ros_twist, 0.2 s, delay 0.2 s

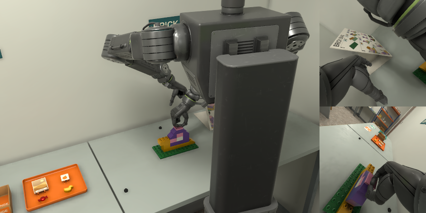R 355 65 101, 0 1 -100, -12 99 1, 0, tips 15 25 92, 18 34 86, 5 38 52, -8 35 48, -18 35 43. L 501 15 153, 1 0 -100, -16 99 0, 60, tips 13 10 104, 14 -89 104, 5 -37 67, -9 -34 55, -18 -33 50. Base. Camera -761 405 817, 86 -20 -46, -24 -97 -3

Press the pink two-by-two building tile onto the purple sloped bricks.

right_twist: {linear: {x: 0.000, y: 0.001, z: 0.024}, angular: {x: 0.00, y: 0.00, z: 0.00}}
right_gripper: {position: 0.001}
right_thumb: {thumb_x: -0.003, thumb_y: -0.018, thumb_z: 0.009}
right_index: {index_x: -0.007, index_y: 0.041, index_z: 0.019}
right_middle: {middle_x: 0.000, middle_y: -0.005, middle_z: 0.010}
right_ring: {ring_x: 0.001, ring_y: 0.004, ring_z: 0.001}
right_little: {little_x: -0.001, little_y: 0.000, little_z: 0.006}
left_twist: {linear: {x: 0.000, y: 0.000, z: 0.000}, angular: {x: 0.00, y: 0.00, z: 0.00}}
left_gripper: {position: 0.050}
left_thumb: {thumb_x: -0.001, thumb_y: -0.036, thumb_z: 0.004}
left_index: {index_x: 0.002, index_y: 0.054, index_z: -0.017}
left_middle: {middle_x: 0.000, middle_y: 0.000, middle_z: 0.000}
left_ring: {ring_x: 0.000, ring_y: 0.000, ring_z: 0.000}
left_little: {little_x: 0.000, little_y: 0.000, little_z: 0.000}
cmd_vel: {linear: {x: 0.000, y: 0.000}, angular: {z: 0.00}}
